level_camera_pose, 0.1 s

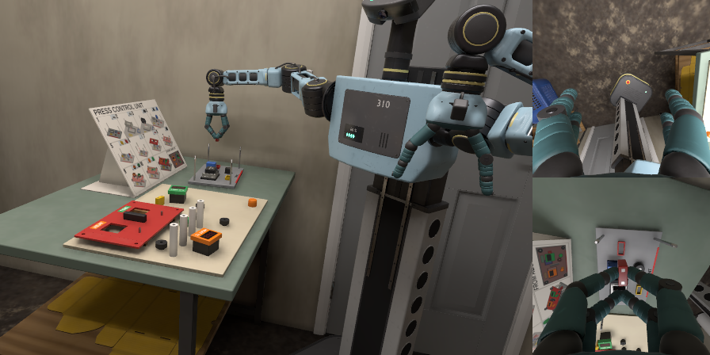R -173 283 1503, 6 100 -6, 100 -6 0, 5, tips 19 -8 129, 19 13 130, -19 5 130, -19 -4 130. L 300 146 596, 0 100 0, -91 0 42, 112, tips 19 66 131, 19 -66 131, -19 -66 131, -19 66 131. Base. Camera 1237, 3 28 96, 100 -9 0
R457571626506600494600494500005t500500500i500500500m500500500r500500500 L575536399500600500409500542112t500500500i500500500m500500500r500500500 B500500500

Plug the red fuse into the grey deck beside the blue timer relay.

R457582627506600494600493493000t500523487i500462473m500466473r500534473
